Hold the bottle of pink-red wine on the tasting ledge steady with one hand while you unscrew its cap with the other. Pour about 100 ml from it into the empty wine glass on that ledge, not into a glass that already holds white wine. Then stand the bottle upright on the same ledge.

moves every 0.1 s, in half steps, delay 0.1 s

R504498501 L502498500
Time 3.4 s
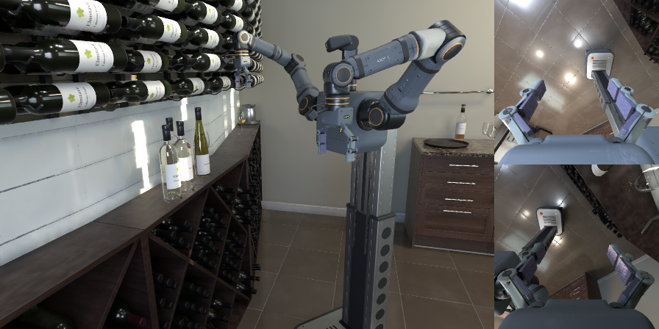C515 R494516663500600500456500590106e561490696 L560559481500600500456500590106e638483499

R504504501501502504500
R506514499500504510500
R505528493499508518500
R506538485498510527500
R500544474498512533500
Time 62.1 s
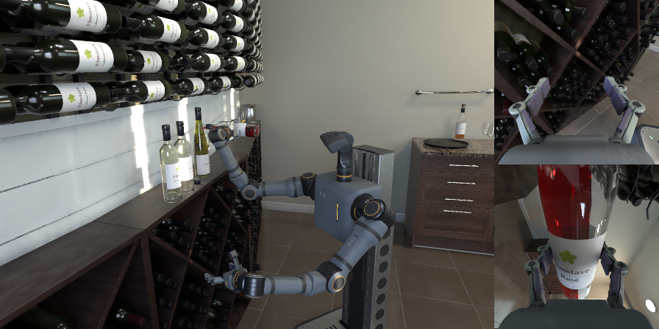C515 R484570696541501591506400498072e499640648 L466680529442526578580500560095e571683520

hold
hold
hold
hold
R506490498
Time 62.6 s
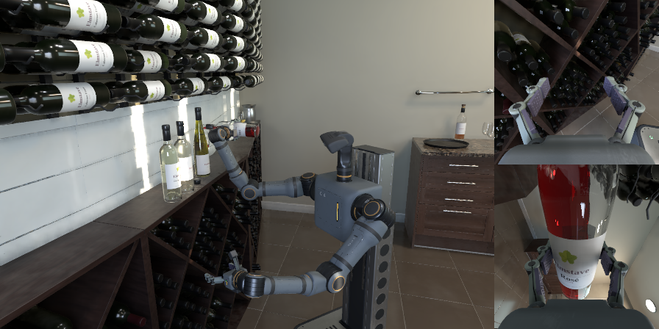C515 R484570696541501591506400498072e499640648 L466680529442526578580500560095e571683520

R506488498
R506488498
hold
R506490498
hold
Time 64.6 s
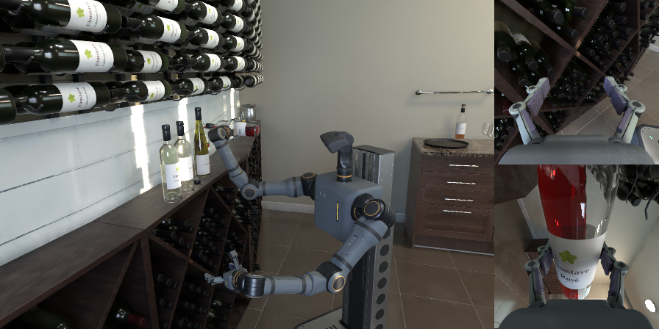C515 R484569696541501591506400498072e499639648 L466680529442526578580500560095e571683520

R506528498507500518500
R504540500510500527500
R502540500510502533500
R502526500512500535500
R504510496512500537500
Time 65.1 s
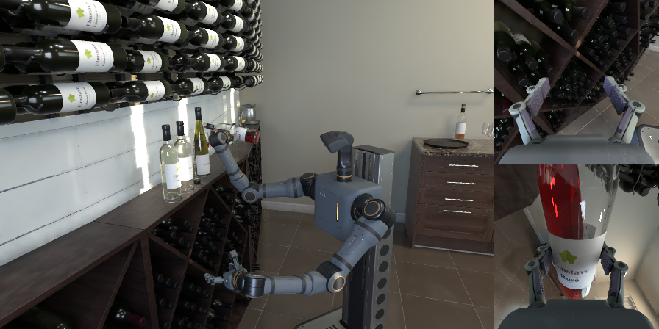C515 R483576696541502591522403493072e500644651 L466680529442526578580500560095e571683520

R505498488511496541500
R504494476509492546500
R501494458505486548500
R498498440503480550500
R493500428499476550500
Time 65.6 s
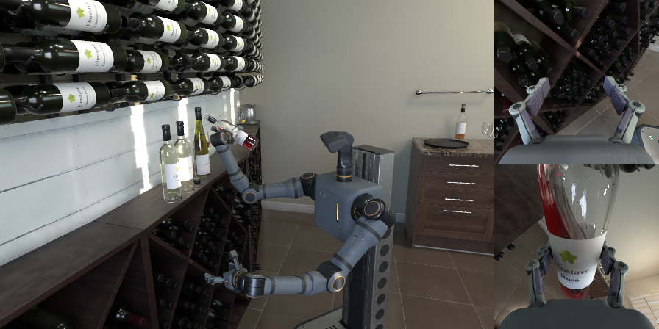C515 R483578692534509594552415489072e500645648 L466680529442526577580500560095e571683520

R489500425497472550500
R483498423493468549500
R479498423491464547500
R471498422491462543500
R463496420491460541500
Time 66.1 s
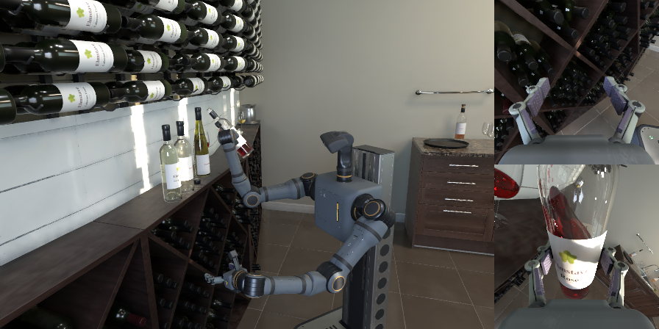C515 R479579676508520598579439506072e500643632 L466680529442526578580500560095e571683520

R455496419489456539500
R445494417488454537500
R439494418488452535500
R432492416488450533500
R422492417490448529500
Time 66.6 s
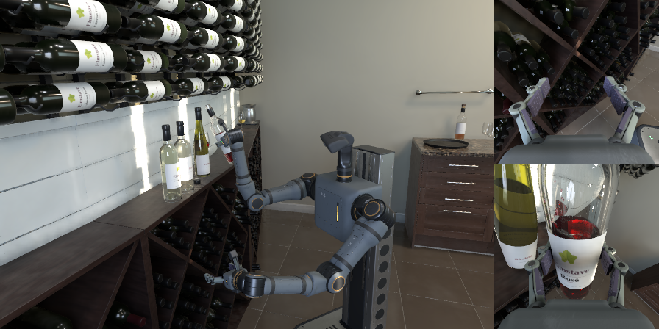C515 R468579660471526592586465537072e503642617 L466680529442526578580500560095e571683520

R416492415490448529500
R407492420490446527500
R397492425492444525500
R386494435493444522500
R376496448493444522500
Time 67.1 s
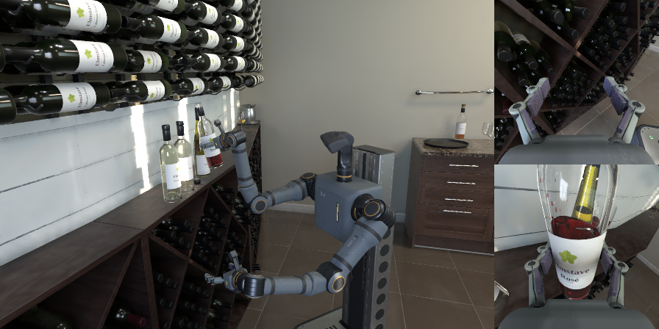C515 R448579644435523572571485569072e506643612 L466680529442526578580500560095e571683520

R372500466495446520500
R373504484495446518500
R386512501495452516500
R403518512495458514500
R431530515497468510500
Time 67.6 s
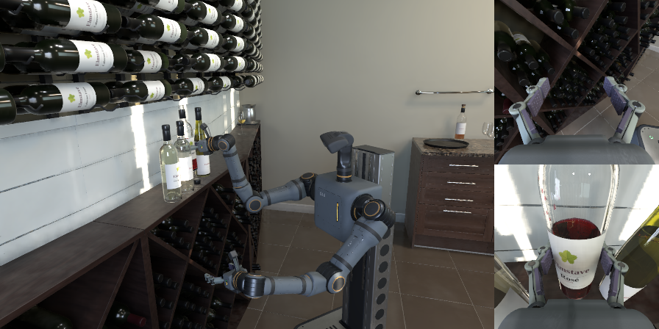C515 R421581638411515543543497590072e502646624 L466680529442526577580499560095e571683520

R457542511498478506500
R482546505500488504500
R496540502
R504522502
hold
